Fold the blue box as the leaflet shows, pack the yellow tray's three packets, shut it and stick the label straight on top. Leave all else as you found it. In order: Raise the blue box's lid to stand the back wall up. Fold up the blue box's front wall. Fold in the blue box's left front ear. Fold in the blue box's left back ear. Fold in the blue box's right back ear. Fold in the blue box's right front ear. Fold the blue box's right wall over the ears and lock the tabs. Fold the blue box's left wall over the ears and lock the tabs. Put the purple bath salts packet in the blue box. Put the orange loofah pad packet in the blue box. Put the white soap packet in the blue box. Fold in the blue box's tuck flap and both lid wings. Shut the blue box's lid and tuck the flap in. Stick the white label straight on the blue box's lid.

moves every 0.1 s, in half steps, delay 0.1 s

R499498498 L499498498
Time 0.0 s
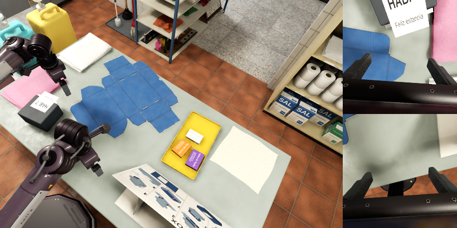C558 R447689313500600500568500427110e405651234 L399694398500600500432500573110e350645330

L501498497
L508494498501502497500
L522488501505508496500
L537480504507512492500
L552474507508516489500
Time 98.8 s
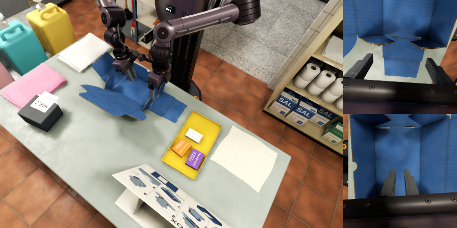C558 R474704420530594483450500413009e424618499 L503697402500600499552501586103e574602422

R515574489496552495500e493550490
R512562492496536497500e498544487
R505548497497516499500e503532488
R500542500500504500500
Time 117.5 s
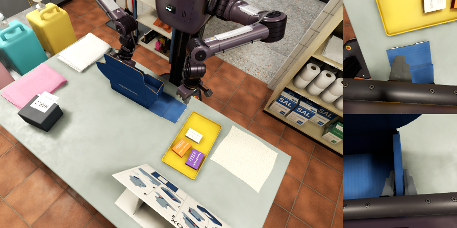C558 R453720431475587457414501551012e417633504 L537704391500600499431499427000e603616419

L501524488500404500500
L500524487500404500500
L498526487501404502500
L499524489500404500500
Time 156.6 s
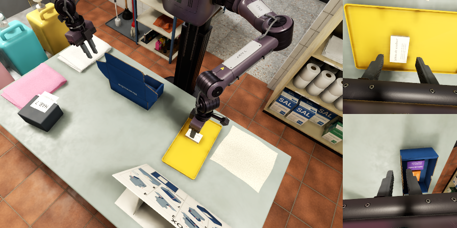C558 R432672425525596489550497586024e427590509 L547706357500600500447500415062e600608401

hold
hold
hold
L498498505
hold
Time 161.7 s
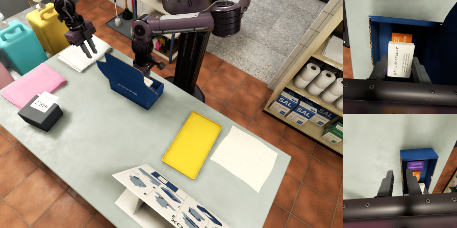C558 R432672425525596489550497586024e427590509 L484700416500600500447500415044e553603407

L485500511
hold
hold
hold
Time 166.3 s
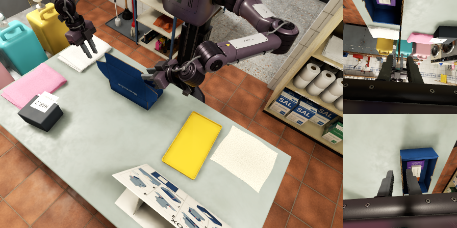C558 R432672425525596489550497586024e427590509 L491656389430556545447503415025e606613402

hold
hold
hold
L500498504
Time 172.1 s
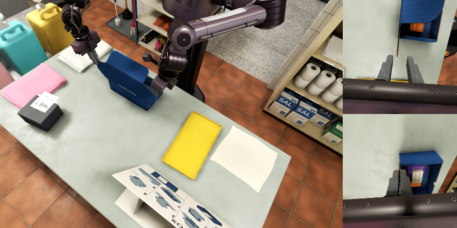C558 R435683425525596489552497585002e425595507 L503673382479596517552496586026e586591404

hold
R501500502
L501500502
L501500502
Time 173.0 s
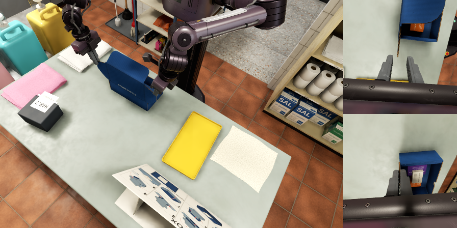C558 R435683425525596489552497585002e425595507 L503674382478596517552497586026e586592404

L487546502
L493528503500502500474
L498512505
hold
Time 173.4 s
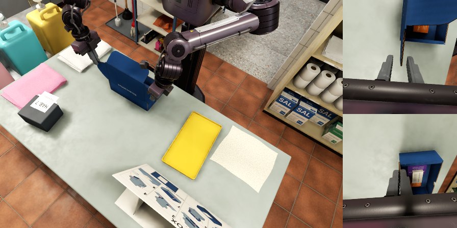C558 R435683425525596489552496585002e425595507 L500683382479596517554497584026e582596403

L502498504
hold
hold
R504498505500508500500 L503498505501492502500
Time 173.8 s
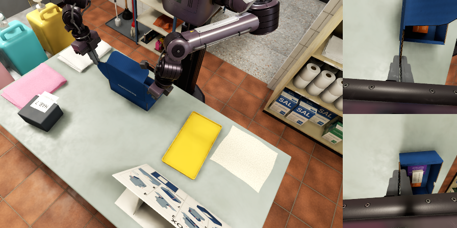C558 R435683425525596489552497585002e425595507 L500683382479596517554497584002e582596403

R517498516498544501500 L509498520498458501500
R532500529497586504500 L514498540496420500500
R543500530497604504500e475520554 L511496552496402500500
R548500522498606501500e488516521 L501498555498398501500
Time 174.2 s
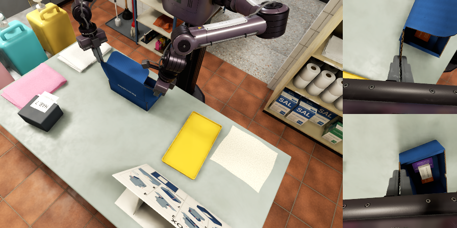C558 R439683429515597479583499555002e421597515 L503683388474596505515499599002e590598402

R548500508500604500500e498514487 L489500547500396500500
R548500499500604500500 L481500544500396500500
R550502494496602502500 L474502543497398504500
R552504493491598504500 L472504544493402508500
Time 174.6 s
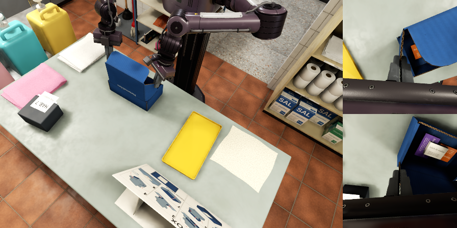C558 R449683430494596474598500478002e421600515 L500683398479596484440500580002e588599402

R544520508471568514500e524492449 L488518545474432521500e430480511
R536536529447528529500e518482476 L511534546452472534500e448466516
R530544539444504535500e527480463 L525542544446496536500e434474520
R520542533451500532500e546494425 L522542532451500532500e400502523
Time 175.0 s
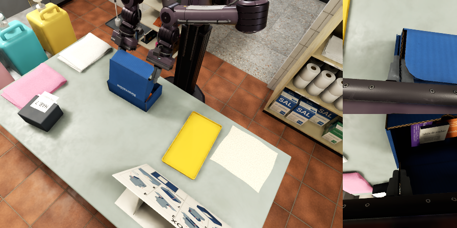C558 R457688434468583454581499441002e426597505 L499688406472583452413499549002e573595403

R513538523458500529500e555522406 L515540522457500527512
R507524510475500516500e539530433 L506526513476502516500
L501508506492502506500
R504498500 L502500504498500501500
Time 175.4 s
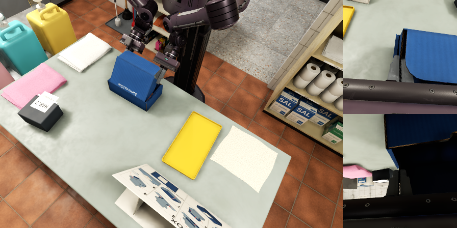C558 R460695437457563435582497442002e436600489 L501695410459563434414497551002e552599409

hold
R504496503 L504498503
L504500505
L510504517e479496512
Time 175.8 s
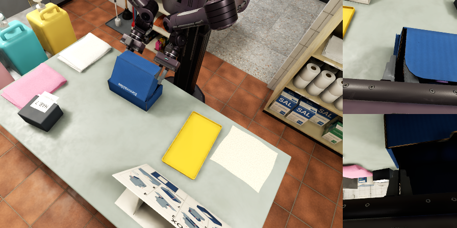C558 R460695437457563436581497442002e436600488 L502695410459563434414497550014e551599409

L519508531e456496525
L522510538e438486542
L529510533e438476551
L552502502503496501500e490472520
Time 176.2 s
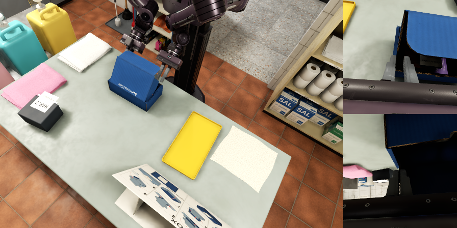C558 R460695437457563436581497442002e436600488 L505697416459563434414497551014e542598415

L570490471507490501500e561462471
L554470464523476502500e631440449
L522452472537462504500
L499438483549452506500
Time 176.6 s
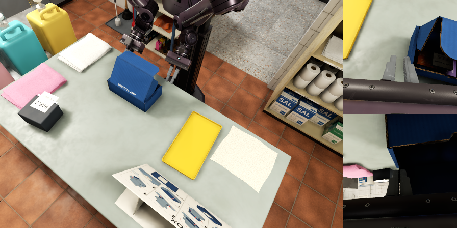C558 R460695437456563436581497442002e436600488 L516693411467570437408490537014e552589413

L488430488555446505500
L480428494559444508503
L473436499559442508500
L459454511558440506513
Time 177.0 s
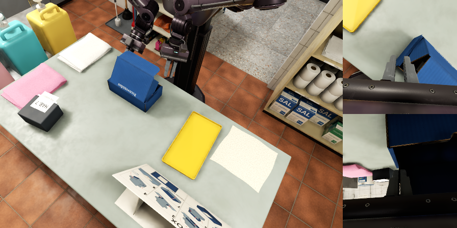C558 R460695437456563436581497442002e436600488 L513678408484591461403478491014e582580410

L440474524560442505500e476516491
L426490535560442505525e458526487
L415498545558442506500e451538481
L410504549556442507524e452550478
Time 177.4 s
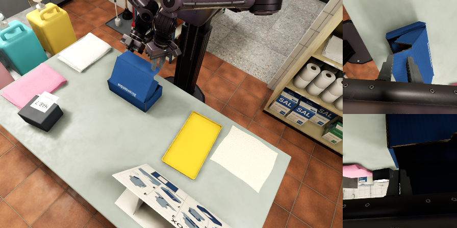C558 R460695437456563436581498442002e436600488 L499673413488599499420490441032e580584408

L411508546554444507500e458560478
L429518538543458506500
L460532528521480503500
L484530518507494501500
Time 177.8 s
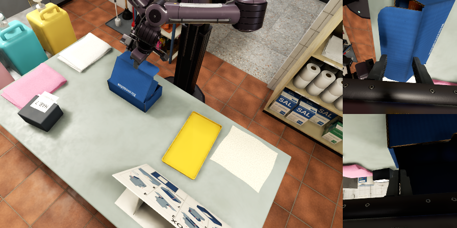C558 R460695437456563436581498442002e436600488 L481676422479594529445513417049e571595404

L498514510501498502500
L503508507
hold
hold
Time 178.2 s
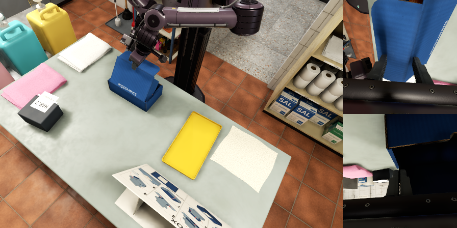C558 R460695437457563436581497442002e436600488 L480679423478593529447513416049e570598403

R503496501498500501512
hold
R501498502
R501498502
hold
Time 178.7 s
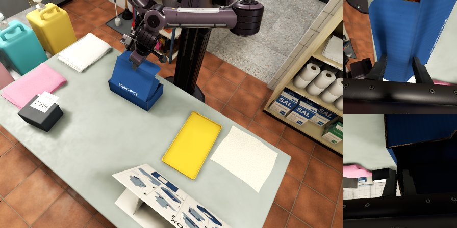C558 R460695437457563435581497442014e436600488 L480679423478593529447514416049e570598403

hold
R510502511e507496492
R518506525e527490474
R523510535e547492458
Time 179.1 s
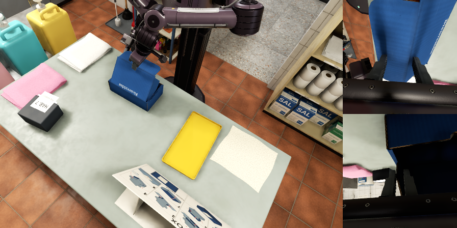C558 R461695439457563435582497442014e437600487 L480679423478593529447514416049e570598403

R527512538e557494451
R502508541502500499500e537478480
R457504549e472458540
R435502540505500496507e431444592
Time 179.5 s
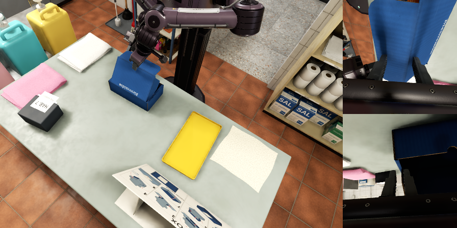C558 R462697447457563436582497443014e448597479 L481679423478593529447514417049e570598403

R449502509508498489500e424442620
R467498482509496487500e424472624
R476496472509494487500e433504611
R472498464511494486513e445518599
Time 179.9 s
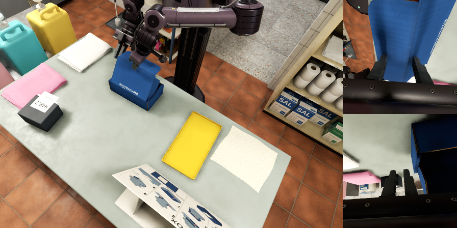C558 R450698447462570439582494443015e432587501 L480679423478593529447514417049e570598403

R459502451517492479500e452534591
R446500437520492473506e459546572
R442498432522492472500e470554539
R445502431524490471508e481554502
